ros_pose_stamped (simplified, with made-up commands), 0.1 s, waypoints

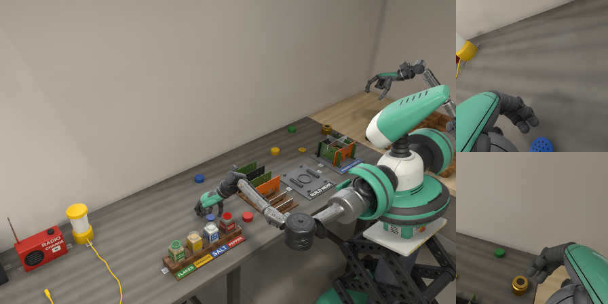R 446 -358 301, 14 45 -88, 99 -5 13, 60, tips 16 9 125, 24 84 125, 6 84 125, -10 41 66, -22 39 59. L 496 569 28, 0 0 -100, -69 -72 0, 54, tips 15 -12 125, 24 -81 125, 7 -81 125, -10 -40 66, -22 -39 59. Base. Camera -500 1246 1130, 66 -51 -56, -61 -79 0
right_pose: {position: {x: 0.4459, y: -0.3579, z: 0.3010}, orientation: {x: -0.691, y: -0.680, z: -0.216, w: 0.116}}
right_gripper: {position: 0.0601}
right_thumb: {thumb_x: 0.0155, thumb_y: 0.0093, thumb_z: 0.1246}
right_index: {index_x: 0.0242, index_y: 0.0844, index_z: 0.1251}
right_middle: {middle_x: 0.0064, middle_y: 0.0844, middle_z: 0.1252}
right_ring: {ring_x: -0.0098, ring_y: 0.0405, ring_z: 0.0656}
right_little: {little_x: -0.0215, little_y: 0.0393, little_z: 0.0593}
left_pose: {position: {x: 0.4957, y: 0.5695, z: 0.0277}, orientation: {x: 0.927, y: -0.374, z: 0.000, w: 0.001}}
left_gripper: {position: 0.0543}
left_thumb: {thumb_x: 0.0154, thumb_y: -0.0119, thumb_z: 0.1247}
left_index: {index_x: 0.0239, index_y: -0.0812, index_z: 0.1255}
left_middle: {middle_x: 0.0066, middle_y: -0.0812, middle_z: 0.1254}
left_ring: {ring_x: -0.0099, ring_y: -0.0401, ring_z: 0.0660}
left_little: {little_x: -0.0216, little_y: -0.0394, little_z: 0.0592}
base: {forward: 0.0000, left: 0.0000, turn_left: 0.000}

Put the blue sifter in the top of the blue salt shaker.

right_pose: {position: {x: 0.4459, y: -0.3580, z: 0.3009}, orientation: {x: -0.692, y: -0.677, z: -0.217, w: 0.123}}
right_gripper: {position: 0.0612}
right_thumb: {thumb_x: 0.0151, thumb_y: 0.0086, thumb_z: 0.1246}
right_index: {index_x: 0.0242, index_y: 0.0838, index_z: 0.1251}
right_middle: {middle_x: 0.0064, middle_y: 0.0843, middle_z: 0.1249}
right_ring: {ring_x: -0.0099, ring_y: 0.0405, ring_z: 0.0657}
right_little: {little_x: -0.0207, little_y: 0.0394, little_z: 0.0595}
left_pose: {position: {x: 0.4951, y: 0.5694, z: 0.0188}, orientation: {x: 0.927, y: -0.375, z: 0.000, w: 0.002}}
left_gripper: {position: 0.0548}
left_thumb: {thumb_x: 0.0155, thumb_y: -0.0121, thumb_z: 0.1246}
left_index: {index_x: 0.0242, index_y: -0.0808, index_z: 0.1255}
left_middle: {middle_x: 0.0066, middle_y: -0.0804, middle_z: 0.1254}
left_ring: {ring_x: -0.0099, ring_y: -0.0410, ring_z: 0.0661}
left_little: {little_x: -0.0213, little_y: -0.0393, little_z: 0.0586}
base: {forward: -0.0001, left: -0.0002, turn_left: -0.001}
